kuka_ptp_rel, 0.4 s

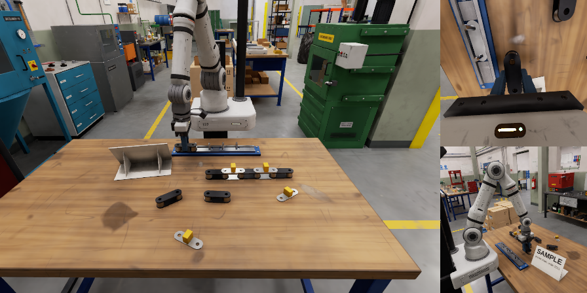R joints 19 22 137 1 21 -109, 389 -114 86, -1 1 -100, 100 -3 -1, 30. Torso joints 597. Base. Camera 1182 33 551, -86 0 -51, 0 100 -1

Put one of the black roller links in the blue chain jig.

PTP_REL {A1 0.06, A2 -0.25, A3 0.27, A4 0.08, A5 -0.11, A6 -0.14}
GRIP(0.0)
SET_base({forward -20.9, left 0.0, turn_left 0.00})
